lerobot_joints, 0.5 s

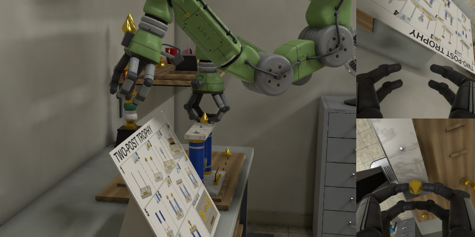R joints -36 -16 58 75 110 159 162, 392 25 947, 0 0 -100, 96 -28 0, 20, tips 19 -18 131, 18 18 131, -18 6 126, -18 -6 125. L joints 34 1 56 78 125 144 30, 507 471 1084, 35 19 -92, -49 87 -1, 54, tips 18 35 134, 18 -35 134, -18 -34 134, -18 35 134. Torso joints 770. Base. Camera 157 1587 1270, 20 -96 -19, -98 -20 0
{"right_j1.pos": -35.6, "right_j2.pos": -16.2, "right_j3.pos": 58.2, "right_j4.pos": 74.6, "right_j5.pos": 110.2, "right_j6.pos": 158.9, "right_j7.pos": 162.4, "right_grip.pos": 16, "right_thumb_x.pos": 18.9, "right_thumb_y.pos": -17.7, "right_thumb_z.pos": 130.5, "right_index_x.pos": 18.4, "right_index_y.pos": 18.4, "right_index_z.pos": 130.6, "right_middle_x.pos": -18.4, "right_middle_y.pos": 6.0, "right_middle_z.pos": 125.6, "right_ring_x.pos": -18.4, "right_ring_y.pos": -5.7, "right_ring_z.pos": 125.2, "left_j1.pos": 33.5, "left_j2.pos": 0.6, "left_j3.pos": 55.9, "left_j4.pos": 78.3, "left_j5.pos": 124.7, "left_j6.pos": 144.3, "left_j7.pos": 30.0, "left_grip.pos": 43, "left_thumb_x.pos": 18.4, "left_thumb_y.pos": 35.0, "left_thumb_z.pos": 134.0, "left_index_x.pos": 18.4, "left_index_y.pos": -35.0, "left_index_z.pos": 134.1, "left_middle_x.pos": -18.4, "left_middle_y.pos": -34.0, "left_middle_z.pos": 133.8, "left_ring_x.pos": -18.4, "left_ring_y.pos": 34.6, "left_ring_z.pos": 134.4, "t1.pos": 770.4, "forward.pos": 0.0, "left.pos": 0.0, "turn_left.pos": 0.0}

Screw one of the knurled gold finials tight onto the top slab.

{"right_j1.pos": -35.6, "right_j2.pos": -15.7, "right_j3.pos": 56.9, "right_j4.pos": 76.0, "right_j5.pos": 108.6, "right_j6.pos": 160.7, "right_j7.pos": 167.7, "right_grip.pos": 5, "right_thumb_x.pos": 18.9, "right_thumb_y.pos": -16.8, "right_thumb_z.pos": 130.1, "right_index_x.pos": 18.4, "right_index_y.pos": 15.3, "right_index_z.pos": 130.2, "right_middle_x.pos": -18.4, "right_middle_y.pos": 5.5, "right_middle_z.pos": 125.2, "right_ring_x.pos": -18.4, "right_ring_y.pos": -5.2, "right_ring_z.pos": 124.8, "left_j1.pos": 33.5, "left_j2.pos": 0.5, "left_j3.pos": 55.9, "left_j4.pos": 78.4, "left_j5.pos": 124.7, "left_j6.pos": 144.3, "left_j7.pos": 30.1, "left_grip.pos": 43, "left_thumb_x.pos": 18.4, "left_thumb_y.pos": 35.0, "left_thumb_z.pos": 133.9, "left_index_x.pos": 18.4, "left_index_y.pos": -35.4, "left_index_z.pos": 134.4, "left_middle_x.pos": -18.4, "left_middle_y.pos": -34.1, "left_middle_z.pos": 133.5, "left_ring_x.pos": -18.4, "left_ring_y.pos": 34.2, "left_ring_z.pos": 134.2, "t1.pos": 770.6, "forward.pos": 0.0, "left.pos": 0.0, "turn_left.pos": 0.0}
